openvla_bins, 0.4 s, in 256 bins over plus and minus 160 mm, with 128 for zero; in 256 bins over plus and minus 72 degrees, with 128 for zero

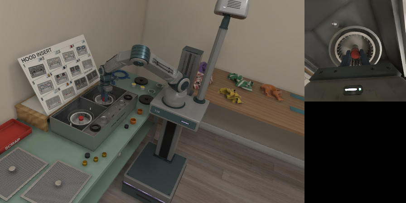R -333 -19 1593, -16 82 55, 66 51 -55, 29. Base. Camera 1834, 16 -82 -56

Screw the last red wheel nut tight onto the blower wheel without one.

128 128 128 129 121 124 102 128 128 128
